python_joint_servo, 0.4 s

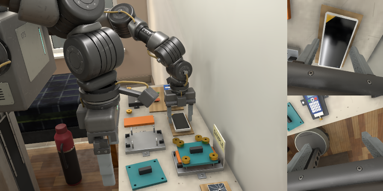R joints -21 132 11 116 -58 28 136, 414 -479 258, 0 0 -100, 0 -100 0, 110. L joints 92 -13 -128 48 -61 27 -110, 616 6 32, 0 0 -100, 100 5 0, 67. Torso joints 715. Camera 491 -902 592, -1 90 -44, 100 -3 -8
right.servo_j([-0.364, 2.307, 0.190, 2.025, -1.007, 0.487, 2.379])
right.gripper.move(0.110)
left.servo_j([1.612, -0.229, -2.230, 0.833, -1.067, 0.465, -1.920])
left.gripper.move(0.067)
torso.move(0.715)

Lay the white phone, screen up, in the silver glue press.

left.servo_j([1.600, -0.228, -2.219, 0.824, -1.076, 0.451, -1.932])
